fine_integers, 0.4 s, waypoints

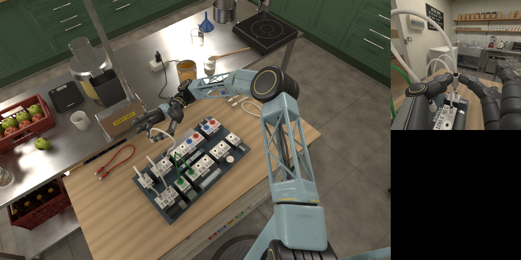R 719 -106 255, -15 99 -5, 99 15 0, 8, tips 0 -17 175, 30 94 177, 0 14 177, -30 95 177. Base. Camera 194 151 1087, 40 -39 -83, -76 -65 -7
71912,-10578,25498,-11312,-13149,-10811,849,0,-1742,17458,3034,9445,17660,0,1437,17671,-3034,9496,17653,0,0,0

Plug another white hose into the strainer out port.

71822,-10560,25254,-11363,-13179,-10801,0,0,1296,15830,3034,9417,17672,0,-2891,14850,-3034,9465,17667,-2,0,-2
